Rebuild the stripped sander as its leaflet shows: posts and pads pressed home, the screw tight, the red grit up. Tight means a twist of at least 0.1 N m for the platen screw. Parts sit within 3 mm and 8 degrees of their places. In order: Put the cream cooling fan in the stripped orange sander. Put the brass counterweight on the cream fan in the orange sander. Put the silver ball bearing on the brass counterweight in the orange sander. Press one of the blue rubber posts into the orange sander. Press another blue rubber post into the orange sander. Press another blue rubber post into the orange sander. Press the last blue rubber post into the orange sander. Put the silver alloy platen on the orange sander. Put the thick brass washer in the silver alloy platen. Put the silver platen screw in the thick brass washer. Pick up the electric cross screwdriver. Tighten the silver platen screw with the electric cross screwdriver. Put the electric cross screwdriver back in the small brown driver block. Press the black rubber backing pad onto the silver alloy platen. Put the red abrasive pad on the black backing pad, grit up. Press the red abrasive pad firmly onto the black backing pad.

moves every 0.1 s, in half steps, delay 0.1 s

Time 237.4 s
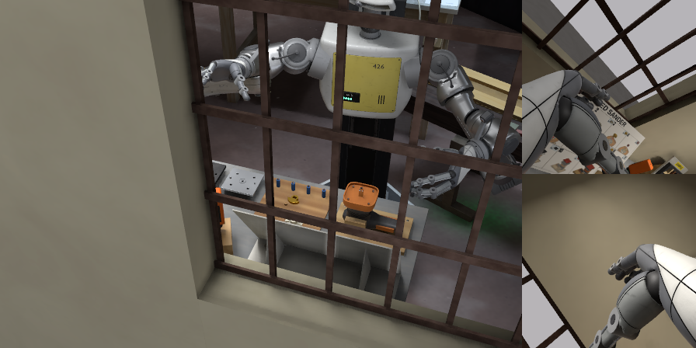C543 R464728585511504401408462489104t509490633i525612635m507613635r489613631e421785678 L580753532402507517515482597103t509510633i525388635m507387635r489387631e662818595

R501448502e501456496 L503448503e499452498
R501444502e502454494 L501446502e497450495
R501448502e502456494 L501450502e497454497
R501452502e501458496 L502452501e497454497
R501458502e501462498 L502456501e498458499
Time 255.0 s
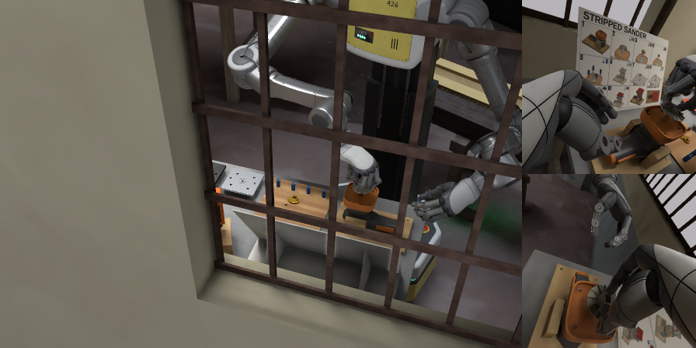C543 R555801566503600499578497437008t517534622i518567624m507549568r489546560e476753649 L594804553429557541550500586026t515471634i524428636m506428635r489427631e678804630

R499524504t500508498
R499524502t500508498
R499524502t500508497
R499522504t500508497
R499514504t500508497
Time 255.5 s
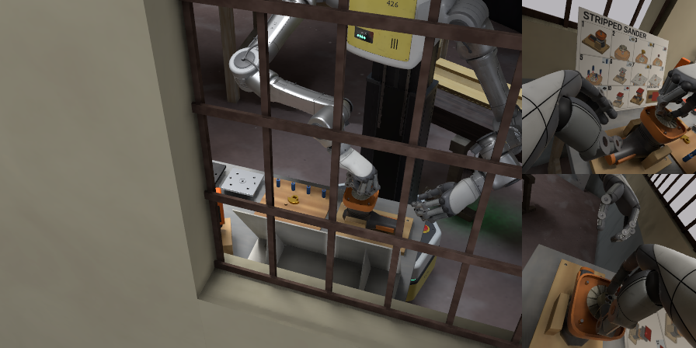C543 R555807566503600500579497438008t517534622i518567624m507549568r489546560e477756649 L594804553429557541550500586026t515471634i524428636m506428635r489427631e678804630

Rt500507498
Rt500507498
Rt500507498
Rt500506499i501494498
Rt500502499i500498499
Rt500499500i500501500
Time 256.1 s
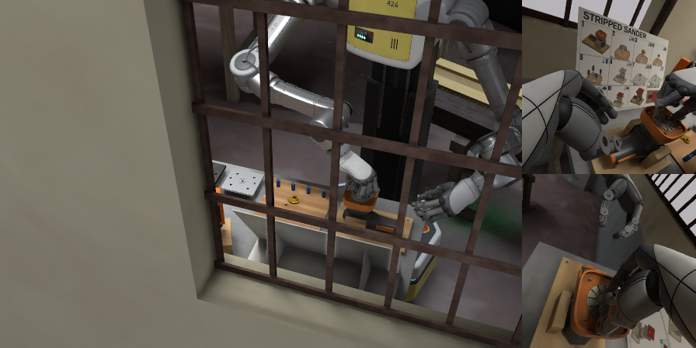C543 R555809566504600500579497438008t517534622i518567624m507549568r489546560e477757650 L594804553429557541550500586026t515471634i524428636m506428635r489427631e678804630

hold
Rt500499500i500501500
Rt500499500i500501500
Rt500497500i500503500
Rt499494500i499506500m500499504r500499503
Rm500499506r500498506
Rm500500506r500497507
R501494502t500497500m500500507r500498507
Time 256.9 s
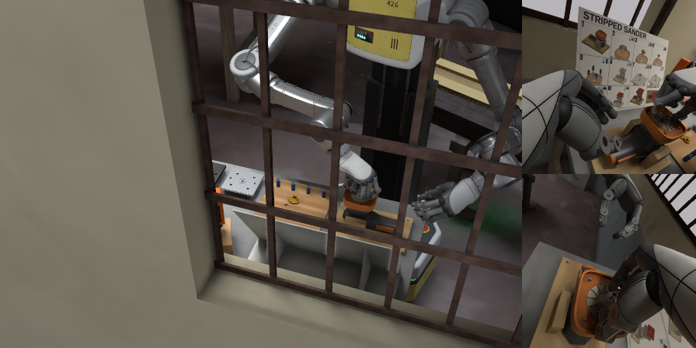C543 R555809566503600500579497438018t516527622i517574624m507548572r489545565e477757650 L594804553429557541550500586026t515471634i524428636m506428635r489427631e678804630

R501472502m500500506e496478493
R496446505t500497500i500502500m500499505r500500503
R481430513499506502500t499497500i499504500
R465432525500514500500
R437454541500524500500t500499500i500502500
